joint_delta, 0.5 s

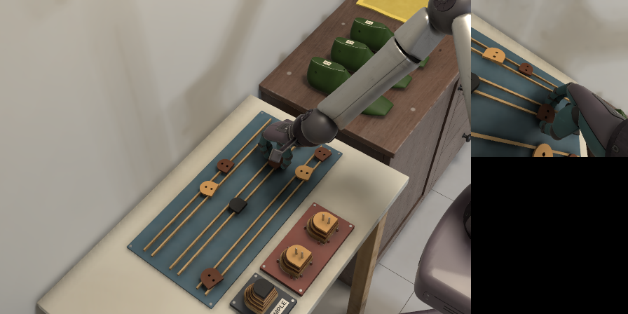R joints 42 71 46 104 44 -39 -74, 583 -43 19, 2 -1 -100, 98 -18 2, 36, tips 15 23 124, 24 73 125, 6 73 125, -10 40 63, -21 39 57. Torso joints 756. Base. Camera 29 710 1211, 42 -46 -78, -79 -61 -6

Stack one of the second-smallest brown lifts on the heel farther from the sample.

R531446543630484453529485t501515497i499490498m501491498r500500495l500501496
